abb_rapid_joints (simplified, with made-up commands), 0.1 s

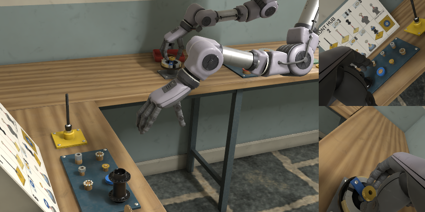R joints -25 27 114 17 -50 12, 354 -381 867, -1 -1 -100, 100 3 -1, 34, tips 15 22 125, 23 71 125, 5 71 125, -11 40 66, -27 37 59. L joints 22 22 82 23 -68 -3, 592 425 959, 0 0 -100, -100 0 0, 96, tips 15 12 123, 26 -105 124, 5 -106 125, -16 -106 122, -40 -102 103. Torso joints 570. Base. Camera 860 1470 1524, -22 -88 -43, -97 22 5
T_ROB_R: MoveAbsJ [-25.4,27.1,114.0,16.6,-50.3,11.9], v10, fine, tool0;
T_ROB_R: g_MoveTo 34.1;
T_ROB_R: Set_thumb [15.0,22.2,124.6];
T_ROB_R: Set_index [22.7,71.5,125.1];
T_ROB_R: Set_middle [5.0,71.2,125.1];
T_ROB_R: Set_ring [-11.3,40.4,65.9];
T_ROB_R: Set_little [-27.0,37.2,59.0];
T_ROB_L: MoveAbsJ [21.6,21.9,82.5,22.9,-67.7,-3.0], v10, fine, tool0;
T_ROB_L: g_MoveTo 96.0;
T_ROB_L: Set_thumb [15.0,12.0,123.1];
T_ROB_L: Set_index [25.9,-105.4,124.4];
T_ROB_L: Set_middle [5.0,-106.2,125.3];
T_ROB_L: Set_ring [-16.1,-106.3,121.7];
T_ROB_L: Set_little [-39.7,-102.0,103.2];
Set_torso [569.7];
Set_base [0.0,0.0,0.0];

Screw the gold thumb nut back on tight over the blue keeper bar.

T_ROB_R: MoveAbsJ [-24.1,39.0,112.2,47.4,-48.6,-20.7], v1500, fine, tool0;
T_ROB_R: g_MoveTo 34.3;
T_ROB_R: Set_thumb [15.0,22.1,124.6];
T_ROB_R: Set_index [22.7,71.6,125.1];
T_ROB_R: Set_middle [5.0,71.1,125.1];
T_ROB_R: Set_ring [-11.4,40.4,66.1];
T_ROB_R: Set_little [-27.4,37.1,58.4];
T_ROB_L: MoveAbsJ [21.6,21.9,82.5,22.8,-67.6,-3.0], v10, fine, tool0;
Set_base [-0.1,0.0,0.0];
